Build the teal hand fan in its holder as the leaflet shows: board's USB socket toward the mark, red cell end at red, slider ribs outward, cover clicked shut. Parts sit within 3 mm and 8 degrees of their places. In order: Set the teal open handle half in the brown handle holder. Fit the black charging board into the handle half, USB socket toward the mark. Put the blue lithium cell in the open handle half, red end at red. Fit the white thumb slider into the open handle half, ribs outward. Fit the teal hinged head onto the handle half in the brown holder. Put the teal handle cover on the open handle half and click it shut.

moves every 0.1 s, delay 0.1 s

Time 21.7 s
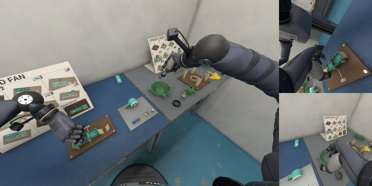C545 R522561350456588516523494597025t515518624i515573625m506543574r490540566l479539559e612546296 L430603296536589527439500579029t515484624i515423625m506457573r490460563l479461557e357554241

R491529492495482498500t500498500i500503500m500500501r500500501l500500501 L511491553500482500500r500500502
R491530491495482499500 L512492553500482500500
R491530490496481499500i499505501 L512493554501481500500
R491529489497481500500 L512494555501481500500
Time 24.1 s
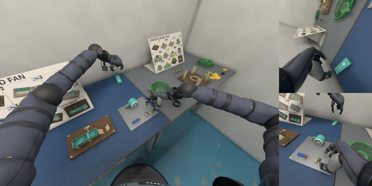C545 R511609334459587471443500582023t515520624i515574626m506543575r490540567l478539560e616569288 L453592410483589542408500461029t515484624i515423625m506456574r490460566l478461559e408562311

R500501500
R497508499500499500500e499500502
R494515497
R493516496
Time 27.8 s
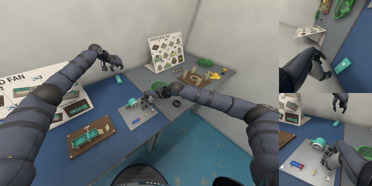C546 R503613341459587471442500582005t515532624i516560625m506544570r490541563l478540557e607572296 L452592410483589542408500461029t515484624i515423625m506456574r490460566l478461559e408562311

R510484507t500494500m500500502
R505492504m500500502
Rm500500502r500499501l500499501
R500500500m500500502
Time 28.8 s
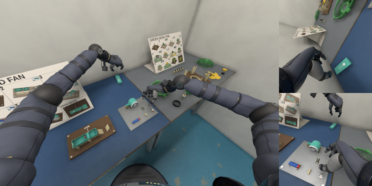C546 R507607344459587471442500582036t515512626i515583627m506543574r490540566l479539560e609569296 L453593410483589542408500461029t515484624i515423625m506456574r490460566l478461559e408562311

Rt501480497i501518497 L499499500
hold
hold
Ri500501500
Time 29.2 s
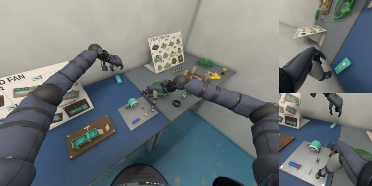C546 R507607344459587471442500582071t515488623i515605624m506543574r490540566l479539560e609569296 L452592410483589542408500461029t515484624i515423625m506456574r490460566l478461559e408561311

hold
R499500499t500505501i500489502
R499501498501504498500t500511501i500488502e500495501
R498502497501508496500t500514501i500488501
R497503496502511494500t500512498i500496499
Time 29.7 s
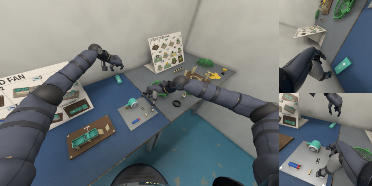C546 R506607344460588473446501584057t515496624i515592627m506543574r490540566l479539560e609569296 L452593410483589542408500461029t515484624i515423625m506456574r490460566l478461559e408562311

R496504495502514492500t500510492
R497504495502516492500t500512484i500495490
R497504495503516492500t500510484i499491486
R496504495503516491500t501511489i501489483
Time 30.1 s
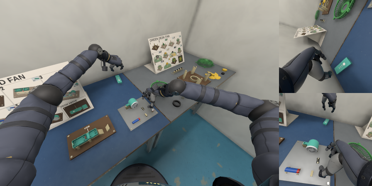C546 R506609342465592484464503593038t516512614i515586622m506543574r490540566l479539560e608568298 L452593410483589542408500461029t515484624i515423625m506456574r490460566l478461559e408562311

R496504495502516491500t501512496i501490489 L501500500
R496504495502516492500t501508499i502490495
R496505495503516492500i501491499e479501516
R495505495503516491500t500500499i501495500
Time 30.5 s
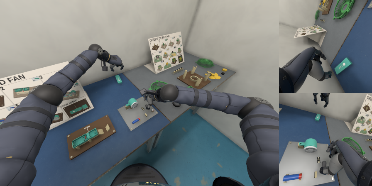C546 R504611341474596494488502599019t517524607i517573608m506543574r490540566l479539560e601570303 L453593410483589542408500461029t515484624i515423625m506456574r490460566l478461559e408562311

R495504495502516491500t500499500i500497500
R495504495502516492500
R496504496502514493500t500499500 L499500500
R497503497501511494500t500502499i501497499m500500498r500500499l500500498
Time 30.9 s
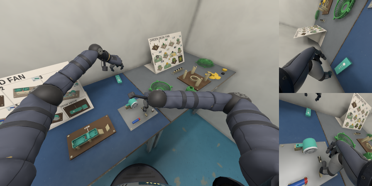C546 R503613339485599503511499599018t517523607i517568608m506543574r490540566l479539560e590571310 L453593410483589542408500461029t515484624i515423625m506456574r490460566l478461559e408562311

R498502498501507496500t500502500i500499500m499500500r500500501l500501500
Rt500503499i500498499m500500499r500500499l500500499
R500501499500501499500t500501500i499501500m500500501r500500501l500500501
Rt500501500i500501500
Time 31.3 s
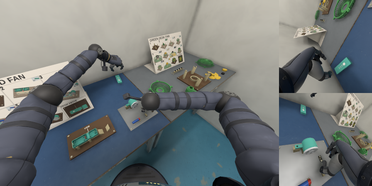C546 R502614339490599505520497598015t517525606i517567607m506543573r490540566l479539559e583572313 L452593410483589542408500461029t515484624i515423625m506456574r490460566l478461559e408562311

R500500500
R500503500
R499511500500501500500
R498519501500502500500
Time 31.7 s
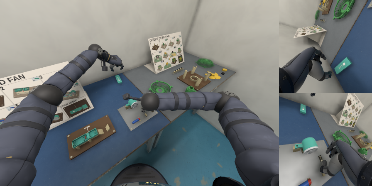C545 R502615339490599505520497598014t517526606i517568607m506543574r490540566l479539560e583572313 L452593410483589542408500461029t515484624i515423625m506456574r490460566l478461559e408562311

R498519501
R499515501e498504499
R500508500
hold
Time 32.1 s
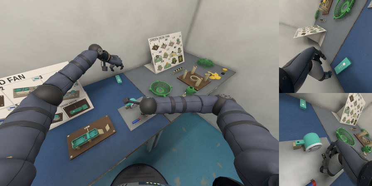C546 R502622339490599505522497598014t517526606i517568607m506543574r490540566l479539560e582576312 L452593410483589542408500461029t515484624i515423625m506456574r490460566l478461559e408562311

hold
hold
R499500500
R499501500500501499500
R499503500
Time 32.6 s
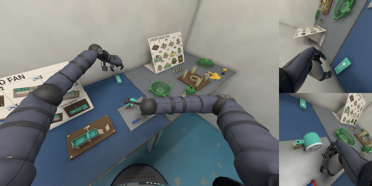C546 R502622339490599505522497598014t517526606i517568607m506543574r490540566l479539560e582576312 L452593410483589542408500461029t515484624i515423625m506456574r490460566l478461559e408562311

R499504500
R499504500t501504501i500495501
R500504500t501504501i500495500
R500504500
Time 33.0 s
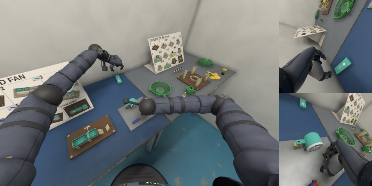C545 R501623339491599506523497597012t516528605i517566608m506543574r490540566l479539560e581576313 L452592410483589542408500461029t515484624i515423625m506456574r490460566l478461559e408562311

Ri501495500
Rt501502501i501495500
L500500500
Rt500503501i500495500
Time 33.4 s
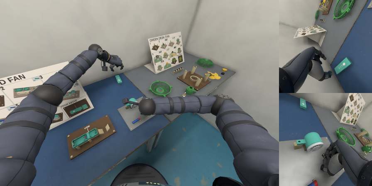C545 R501623339491599506523497597005t517531605i519560608m506543574r490540566l479539560e581576312 L452593410483589542408500461029t515484624i515423625m506456574r490460566l478461559e408562311

Rt500503501i500495500
R501505500t500503501
R501505500t500499500i500499499
R501505500t501502499i501497498m500500498r500500498l500500499 L501501501
Rt501504498i501495497m500500497r500500497l501500497
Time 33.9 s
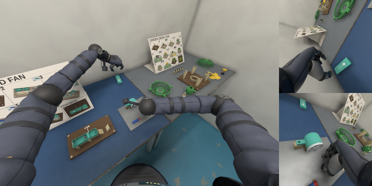C545 R501622339491599506523496597002t517533606i518557608m506543574r490540566l479539560e581576312 L452592410483589542408500461029t515484624i515423625m506456574r490460566l478461559e408562311

R501504500m500500497
Rm500500497r500500497
Rm500500497r500500497l501500497
hold
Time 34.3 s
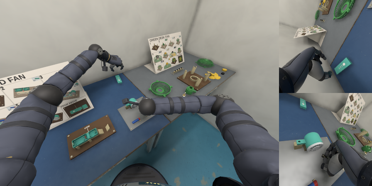C545 R501623339491599506523496597002t518534605i519558608m506543571r490540563l479539557e581576312 L453593410483589542408500461029t515484624i515423625m506456574r490460566l478461559e408562311

Rm500500497r500500497
R500501501500500500500t500502499i501495498m500500497r500500497l500500498
R501502501m500500497l500500498
R501503500m500500497r500501498
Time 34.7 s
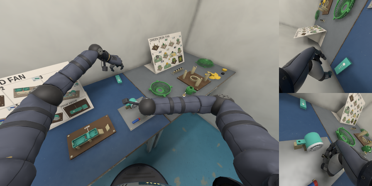C545 R501622339491599506523496597002t518534606i518558608m506544567r491540560l479539554e581576312 L453593410483589542408500461029t515484624i515423625m506456574r490460566l478461559e408562311

Rl500501499
Rm500501498r499501499
R501502500499500500500i500496498r499501499
R501500500t499501499r499501499l500501499
R501499500r500502499
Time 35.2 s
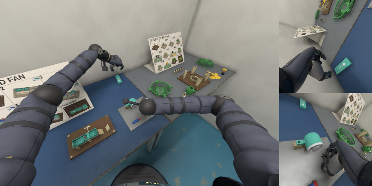C545 R501622339491599506523496597002t518534606i519558608m506544564r490541558l479540552e581576312 L453593410483589542408500461029t515484624i515423625m506456574r490460566l478461559e408562311

R500494500
R500484500
R500475499
R499469499500499500500
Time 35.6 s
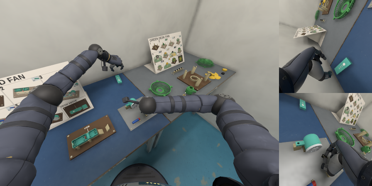C546 R501621339491599505523497597002t517534606i518558608m506545563r490542557l479541551e581575312 L453593410483589542408500461029t515484624i515423625m506456574r490460566l478461559e408562311

R496468497500496500500e498482506
R490475494500490500500
R485484491500484500500
R482492489500481500500
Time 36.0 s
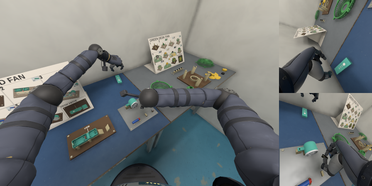C546 R499607338490599505516497599002t517534606i518558608m506545563r490542557l479541551e581569315 L453593410483589542408500461029t515484624i515423625m506456574r490460566l478461559e408562311

R481496488500481500500
R481498488500481500500
R481498489500481500500
R481498489500480500500e499494502
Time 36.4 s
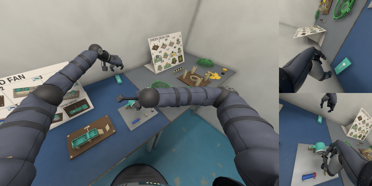C546 R491605333490599502488497599002t517534606i518558608m506545563r490542557l479541551e580567315 L453593410483589542408500461029t515484624i515423625m506456574r490460566l478461559e408562311

R481498488500480501500
R482498488500481501500
R481498488499481501500
R481498489500481500500
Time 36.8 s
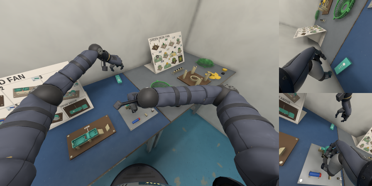C546 R483604328489599499460497592002t517534606i518558608m506545563r490542557l479541551e579566316 L453593410483589542408500461029t515484624i515423625m506456574r490460566l478461559e408562311

R481499489500480500500
R481500488500480501500
R481499488500481501500
R481499488500481501500
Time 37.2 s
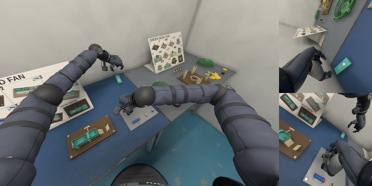C546 R475603323490599496435497576002t517534606i518558608m506545563r490542557l479541551e576565317 L453593410483589542408500461029t515484624i515423625m506456574r490460566l478461559e408562311

R481499488500481500500
R481500489500481500500e489495504
R481500489500481501500
R481500488500481501500
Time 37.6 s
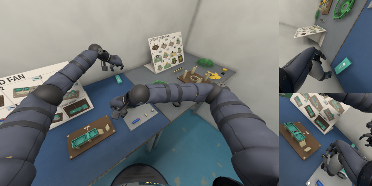C546 R467603318492599493417497555002t517534606i518558608m506545563r490542557l479541551e572564319 L453593410483589542408500461029t515484624i515423625m506456574r490460566l478461559e408562311

R481500488499480500500
R481500488499480500500
R481500488500481501500
R481501488500481501500
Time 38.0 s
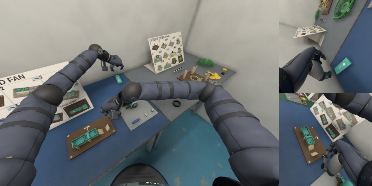C546 R459603313494599491404497529002t517534606i518558608m506545563r490542557l479541551e565563320 L453593410483589542408500461029t515484624i515423625m506456574r490460566l478461559e408562311

R481501488500481500500
R481501488500481500500
R481501488500481500500
R481501489500480501500
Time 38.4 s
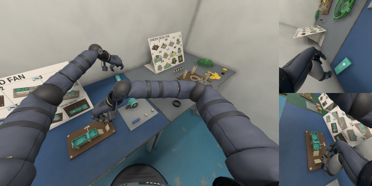C546 R451604307496599489400497501002t517534606i518558608m506545563r490542557l479541551e556564321 L453593410483589542408500461029t515484624i515423625m506456574r490460566l478461559e408562311

R481501488500480501500
R481502488500481501500e472502498
R481502488500481500500e470495498
R481502488500481500500e470491498
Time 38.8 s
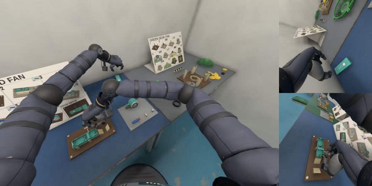C546 R443605302499599488404496472002t517534606i518558608m506545563r490542557l479541551e544566320 L453593410483589542408500461029t515484624i515423625m506456574r490460566l478461559e408562311

R481502488500481500500e469494496
R481503489500481500500e469495494
R483504490500484501500e471497493
R490512493500490501500e482501495
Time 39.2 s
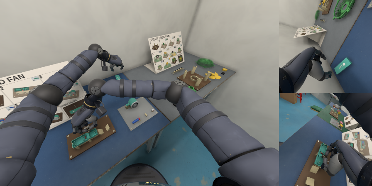C546 R435605297503599488416496447002t517534606i518558608m506545563r490542557l479541551e531563319 L453592410483589542408500461029t515484624i515423625m506456574r490460566l478461559e408561311

R496517497500495500500e492507496
R500512500
hold
hold
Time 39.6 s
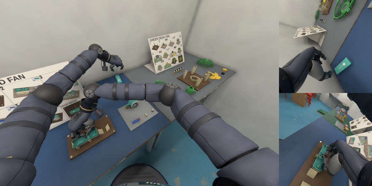C546 R432611296503599488422496438002t517534606i518558608m506545563r490542557l479541551e526565317 L453593410483589542408500461029t515484624i515423625m506456574r490460566l478461559e408562311

hold
R500500499501501499500
R500501499502501498500
R500502498503500498500
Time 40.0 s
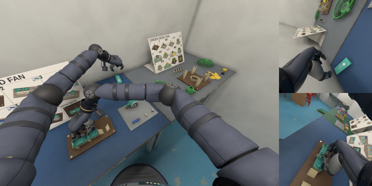C546 R432611296504599489421497439002t517534606i518558608m506545563r490542557l479541551e526565317 L453593410483589542408500461029t515484624i515423625m506456574r490460566l478461559e408562311

R500502498502500498500
R500502498502501498500
R501503499
R501504499
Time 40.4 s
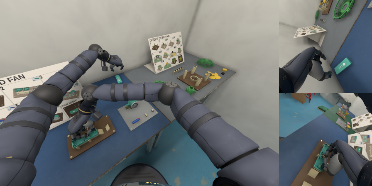C545 R432612295507599492420501439002t517534606i518558608m506545563r490542557l479541551e525563317 L453593410483589542408500461029t515484624i515423625m506456574r490460566l478461559e408562311

R500504500
R500503500
hold
hold
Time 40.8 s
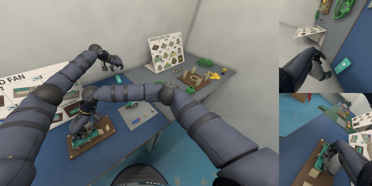C546 R432613295507599493420501440002t517534606i518558608m506545563r490542557l479541551e525564317 L453593410483589542408500461029t515484624i515423625m506456574r490460566l478461559e408562311

hold
Rt500501499i500498499
Rt501500500i500499500
Rt500498500i500502500
Rt500496501i500503500
Rt499495501i499505500
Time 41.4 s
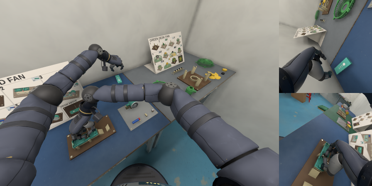C546 R432613295507599493420501440003t518533606i518558608m506545563r490542557l479541551e525564317 L453593410483589542408500461029t515484624i515423625m506456574r490460566l478461559e408562311

Rt500496500i499506500m500499504r500499502l500499502
Rt500497500m500499507r500499504l500499503
Rm500499507
R500496499m500500506r500497504l501499505
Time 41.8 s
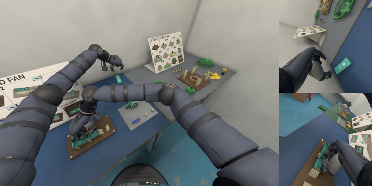C546 R432613295507599493420501440010t517529606i518564608m506544567r490542559l478540553e525564317 L453593410483589542408500461029t515484624i515423625m506456574r490460566l478461559e408562311

R500489499m500500504r500499505
R500482500m500500503r500499505l500499504
R500476500t500501500l500500502
R500476500
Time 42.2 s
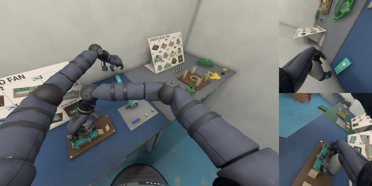C546 R432609295507599493420501440012t517528606i517565608m506543573r490540564l479539558e525562317 L453593410483589542408500461029t515484624i515423625m506456574r490460566l478461559e408562311

R500481500l500500501
R500488500
hold
R500498500
